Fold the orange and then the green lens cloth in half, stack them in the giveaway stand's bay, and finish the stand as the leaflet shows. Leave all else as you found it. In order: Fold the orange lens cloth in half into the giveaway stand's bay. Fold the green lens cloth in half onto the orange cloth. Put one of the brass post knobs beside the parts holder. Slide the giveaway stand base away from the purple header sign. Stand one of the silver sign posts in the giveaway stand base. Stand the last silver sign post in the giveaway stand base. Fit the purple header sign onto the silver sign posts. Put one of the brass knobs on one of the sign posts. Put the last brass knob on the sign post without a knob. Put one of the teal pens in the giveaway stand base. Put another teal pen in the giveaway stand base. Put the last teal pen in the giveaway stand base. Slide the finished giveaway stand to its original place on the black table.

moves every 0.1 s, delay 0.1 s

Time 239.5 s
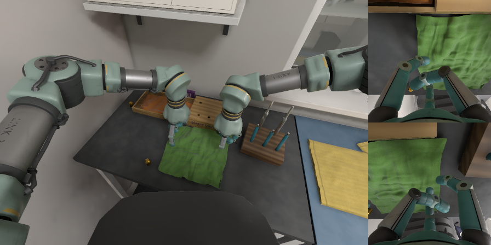C547 R537627342501600501563501422028t500528602i520512646m487508647e594535315 L494627356501600502598499520050t500472602i507496646m445468650e433549325 E499547

hold
hold
hold
hold
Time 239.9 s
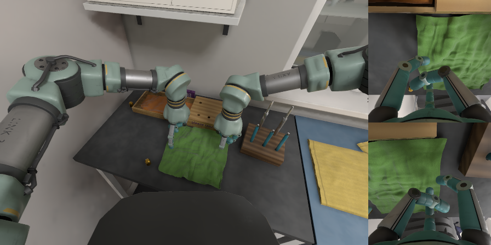C547 R537627342501600501563501422028t500528603i520512646m487508647e594535315 L494627356501600502598499520058t500472603i507496646m435463647e433549325 E499547

hold
Ri491495501m490506499
Rm486508502
Ri491495501m479512505
Ri492495499m479512504
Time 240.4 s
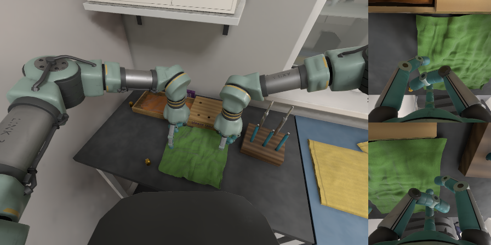C547 R537627342501600501563501422029t500528602i515509648m480512646e594535315 L494627356501600502598499520058t500472602i507496646m435463647e433549325 E499547

Rm479512502
Rm478512500
Rm479512498
Rm481511496
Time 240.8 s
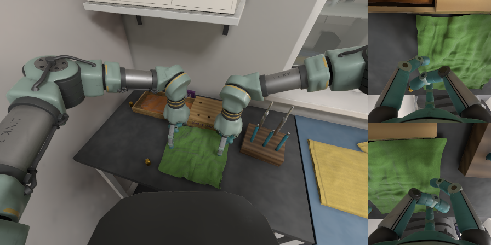C547 R537627342501600501563501422043t500528603i507504647m455526651e594535315 L494627356501600502598499520058t500472602i507496646m435463647e433549325 E499547

Rm487508496
hold
hold
hold
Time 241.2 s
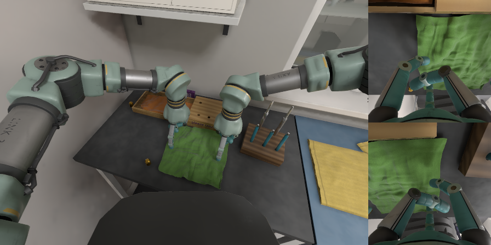C547 R537627342501600501563501422057t500528602i507504647m437537647e594535315 L494627356501600502598499520058t500472602i507496646m435463647e433549325 E499547

hold
hold
R500504499 L499504500
R500509499 L499509500500500501500
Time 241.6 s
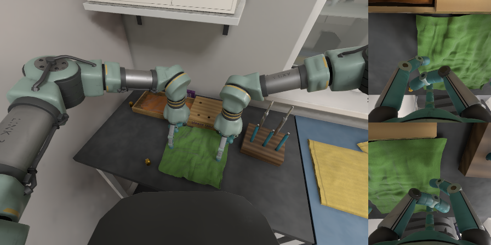C547 R537627342501600501563501422058t500528602i507504647m436537647e594535315 L494627356501600502598499520058t500472602i507496646m435463647e433549325 E499547

R500516499500501500500 L499517501
R500520499 L499520501
R500520499 L499520500499500500500
R500517499 L499516499
